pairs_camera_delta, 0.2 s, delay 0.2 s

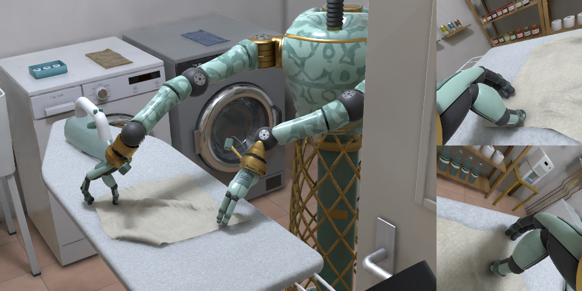R -286 135 1518, 5 90 42, -98 -3 20, 51, tips 13 7 105, 18 70 105, 3 71 105. L 14 160 1418, -35 84 41, 25 -34 91, 33, tips 13 -16 104, 18 -62 105, 4 -62 105. Camera 1642, -6 -90 -42

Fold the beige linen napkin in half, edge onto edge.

R: position x=+1 y=+4 z=+2 rotation rx=+0.1 ry=+0.4 rz=-0.6 grip=-2 thumb thumb_x=+0 thumb_y=+0 thumb_z=+0 index index_x=+0 index_y=+0 index_z=+0 middle middle_x=-1 middle_y=-1 middle_z=+1 | L: position x=-1 y=+3 z=+2 rotation rx=-0.3 ry=-0.1 rz=+0.0 grip=+3 thumb thumb_x=-1 thumb_y=+3 thumb_z=+1 index index_x=+0 index_y=+0 index_z=+0 middle middle_x=+0 middle_y=+0 middle_z=+0
